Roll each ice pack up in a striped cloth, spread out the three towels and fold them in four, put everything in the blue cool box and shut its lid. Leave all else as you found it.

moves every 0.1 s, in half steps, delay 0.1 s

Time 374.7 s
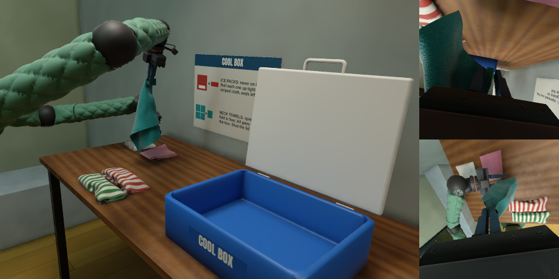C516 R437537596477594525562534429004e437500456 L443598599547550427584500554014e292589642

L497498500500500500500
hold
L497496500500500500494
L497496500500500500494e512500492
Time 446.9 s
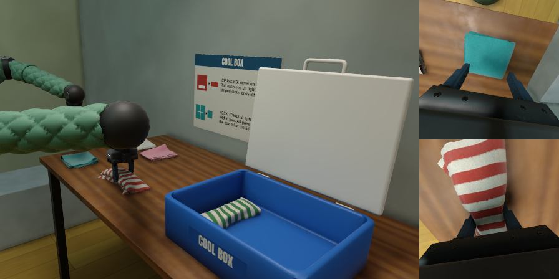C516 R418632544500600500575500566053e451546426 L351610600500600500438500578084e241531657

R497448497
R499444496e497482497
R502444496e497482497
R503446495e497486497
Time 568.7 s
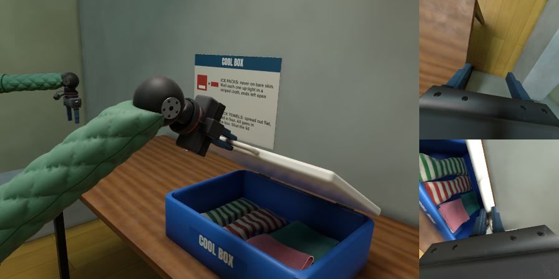C516 R515554416564550559536413534012e386592334 L321601662500600501428499570079e195556658

R476554476e460524484
R478554477e463524487
R479556479e464522489
R480558480e465522490
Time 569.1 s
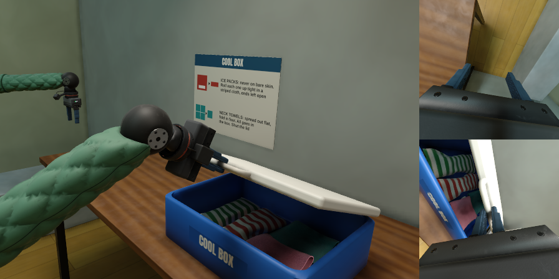C516 R510566411564550558536413534012e377598331 L321601662500600501428499570079e195556658

R483554483e469520492
R484550485e474518494
R485548486e479518497
R488544489e482514497
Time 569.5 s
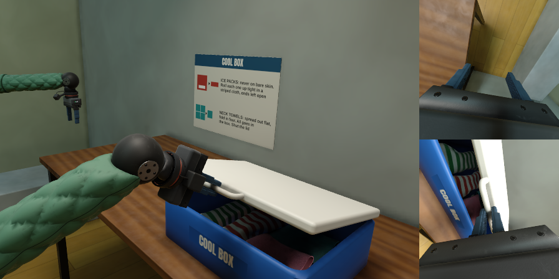C516 R507578409564550558536413534012e369603329 L321601662500600501428499570079e195556658

R491542489e482512497
R491538489e485510497
R492532491e489508499
R492530494e492508499
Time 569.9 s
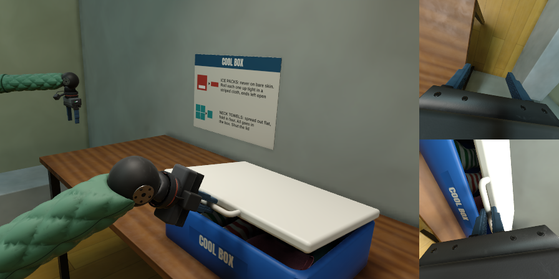C516 R506587407564550558536413534012e364607328 L321601662500600501428499570079e195556658

R495526494e492506499
R495526494e494506500
R495520494e494504500
R495518494e498504501
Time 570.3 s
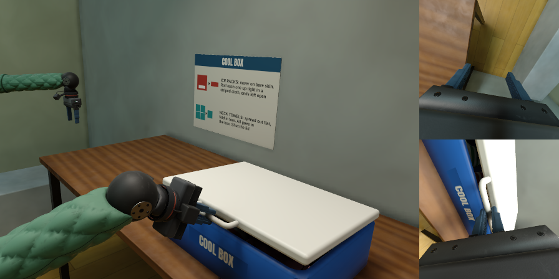C516 R505594406564550558536413534012e361609328 L321601662500600501428499570079e195556658

R496512495
R496508495
hold
R497498497
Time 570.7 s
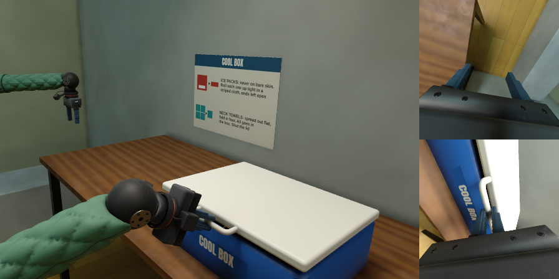C516 R505597406564550558536413534012e359611328 L321601662500600501428499570079e195556658

hold
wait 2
R496498498498502501500
R496502498
R496504498
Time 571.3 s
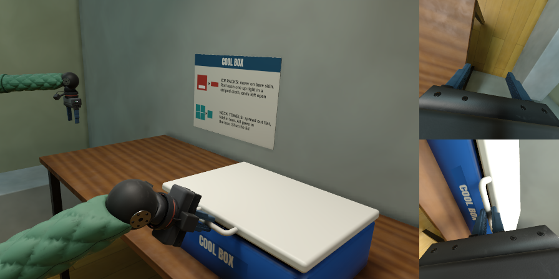C516 R505597406564550558537414534012e359610328 L321601662500600501428499570079e195556658

R496504498
R494504500
R494504500
R494504500
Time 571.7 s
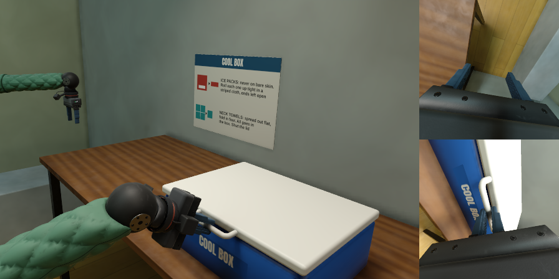C516 R505599406564550558537414534012e359610327 L321601662500600501428499570079e195556658

R494504500
R494504500
R497494500
hold
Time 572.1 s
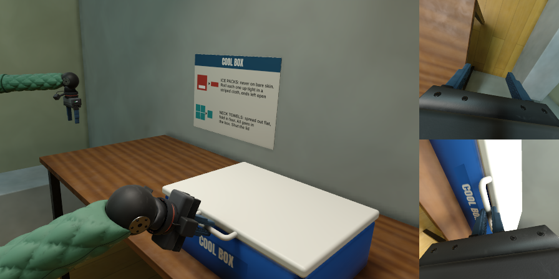C516 R505600406565550558537413534012e358610327 L321601662500600501428499570079e195556658

hold
hold
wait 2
R496498501501500502512
R496498501503500500500
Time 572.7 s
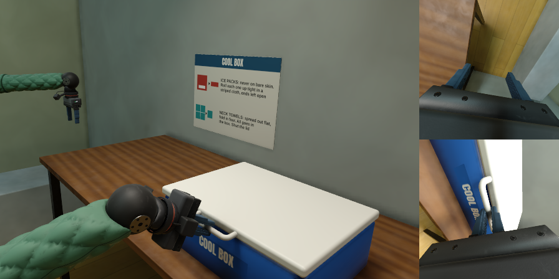C516 R505600406564550557537414534012e358610327 L321601662500600501428499570079e195556658

R497498500503500500500
hold
R497496500
hold
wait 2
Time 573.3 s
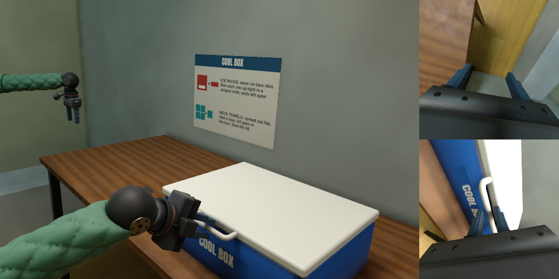C516 R504600406564550558538413533024e358610327 L321601662500600501428499570079e195556658

R495494497
R491494492
R487490488
R483484486500500500503
R481480484e493502498
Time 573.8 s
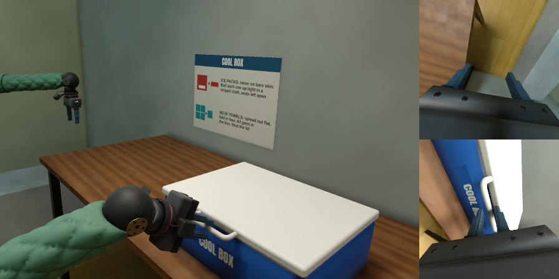C516 R503600405564550558538413533024e357610327 L321601662500600501428499570079e195556658

R481480484499500498509e494502500
R480480486498500501500e495496497
R480476486495500504513e498486494
R478472487494500505500
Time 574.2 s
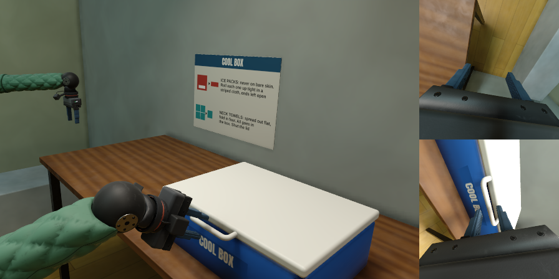C516 R500596402564550558538414534033e354611326 L321601662500600501428499570079e195556658

R475470490492500507513
R474466491492500509500
R474462491492500509512
R472458492494500508500e506476495
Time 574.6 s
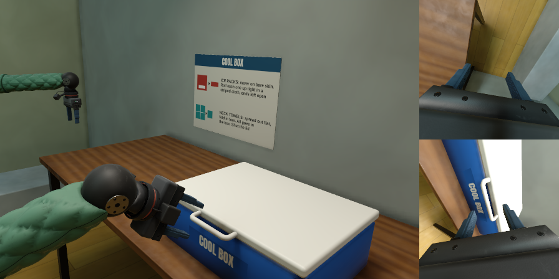C516 R495591399561557555542418538059e353606324 L321601662500600501428499570079e195556658

R469454495494500508513e506476495
R468452496492500507500e509472495
R469450498491500508506e512470495
R475456498494500508500
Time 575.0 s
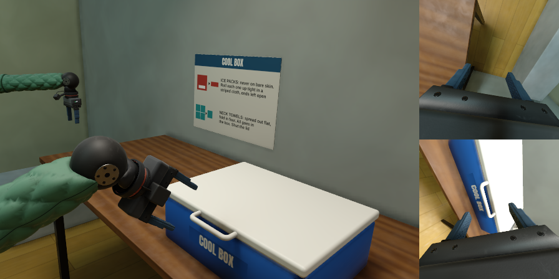C516 R489582398558563552547422542084e353600322 L321601662500600501428499570079e195556658

R480464499
R487482498498498501500
hold
R497496500500500500500
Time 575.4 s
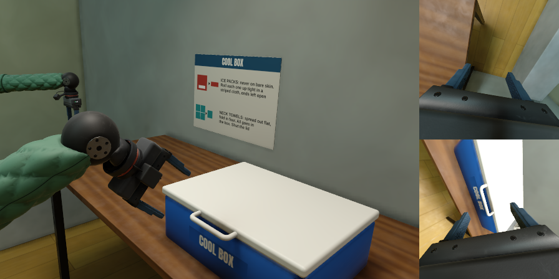C516 R485575398555567550550426545090e354597322 L321601662500600501428499570079e195556658

hold
hold
hold
hold
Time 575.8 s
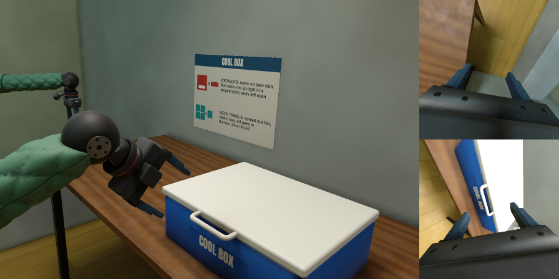C516 R485575398555567550550426545090e354596322 L321601662500600501428499570079e195556658

hold
hold
hold
hold
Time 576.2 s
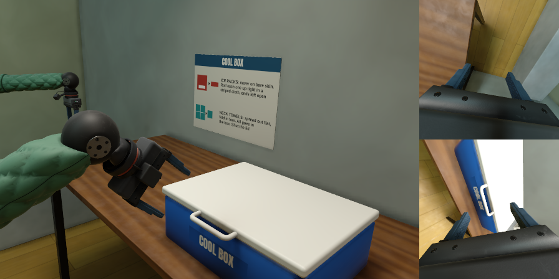C516 R485575398555567550550426545090e354596322 L321601662500600501428499570079e195556658

done
